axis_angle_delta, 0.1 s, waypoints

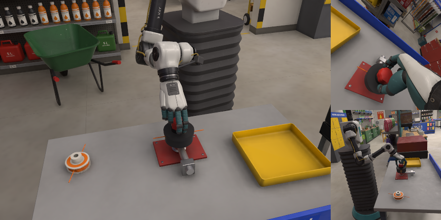R 481 -346 115, 0 1 -100, 98 -21 0, 53, tips 15 13 125, 24 81 125, 6 81 126, -10 41 65, -21 40 59. Base. Camera 1110 -629 638, -77 29 -56, 38 93 -3

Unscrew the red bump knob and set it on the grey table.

position: 0.0 0.0 -0.1; rotation: -0.02 0.02 -1.00 28.0; gripper: 5.3; thumb: 0.0 -0.1 0.0; index: 0.0 0.1 0.0; middle: -0.1 0.1 0.0; ring: 0.0 0.0 0.0; little: 0.0 0.0 0.0
base: 0.0 0.0 0.0
